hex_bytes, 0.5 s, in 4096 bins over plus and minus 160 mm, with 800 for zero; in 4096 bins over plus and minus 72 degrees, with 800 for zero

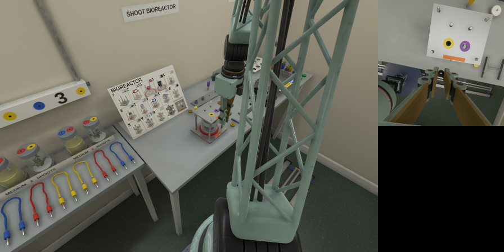R 172 562 633, 1 100 1, 68 -1 73, 16. Base. Camera 738, 0 69 72, 100 0 0

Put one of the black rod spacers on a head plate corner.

A1E6AC64B8038027F4ED6800800800
